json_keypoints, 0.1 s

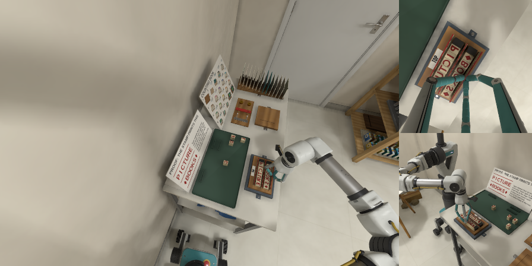R 562 -307 64, 8 -4 -100, -11 -99 3, 2, tips 0 -9 200, 6 5 199, -5 4 199. Camera 187 5 935, 53 11 -84, 20 -98 -1
{"arm": {"points": [553.0, -302.3, 183.8, 563.4, -296.0, 63.9, 560.9, -318.3, 64.6], "thumb": [0.0, -9.0, 199.6], "index": [5.7, 4.6, 198.9], "middle": [-4.9, 4.2, 199.2]}}

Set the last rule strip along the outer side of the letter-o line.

{"arm": {"points": [558.2, -307.2, 180.6, 563.1, -298.2, 60.6, 560.9, -318.1, 60.7], "thumb": [0.0, -3.9, 198.0], "index": [2.1, 1.8, 197.6], "middle": [-1.6, 0.3, 197.3]}}
